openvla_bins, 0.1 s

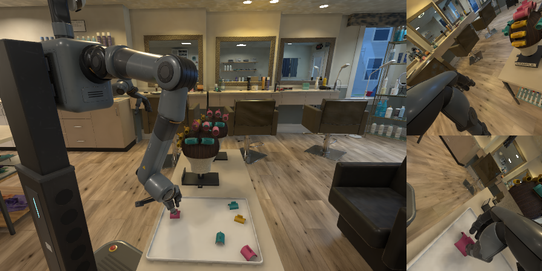R -118 297 804, 25 87 43, -13 -41 90, 20, tips 17 28 123, 25 66 124, 6 64 124, -13 40 66. L -392 -156 1278, 1 95 30, -51 26 -82, 96, tips 17 13 122, 29 -106 123, 6 -107 125, -18 -107 121. Base. Camera 568, -1 -95 -30

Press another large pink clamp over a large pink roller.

128 129 128 128 128 128 37 128 128 128 128 127 128 128 127 128 128 128 128 128 128 128 128 128 128 255 128 128 128 128 128 128 128 128 128 128 128 128 128 128 128
